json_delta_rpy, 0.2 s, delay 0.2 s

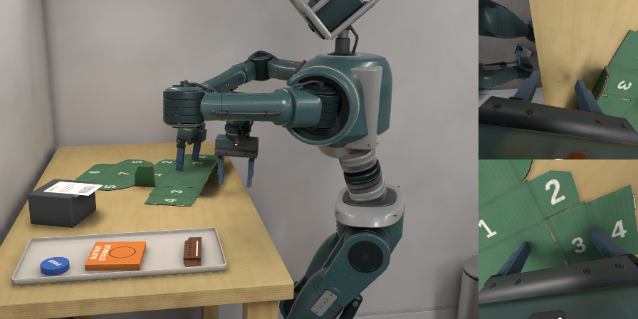R 499 -88 16, 15 0 -99, -4 -100 0, 110. L 278 119 38, 5 2 -100, 98 19 5, 65. Base. Camera -158 1500 512, 28 -92 -27, -96 -29 0

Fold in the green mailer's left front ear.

{"left": {"position": {"x": 23.1, "y": 6.9, "z": -4.2}, "rotation": {"roll": 0.5, "pitch": 0.1, "yaw": -0.3}}}
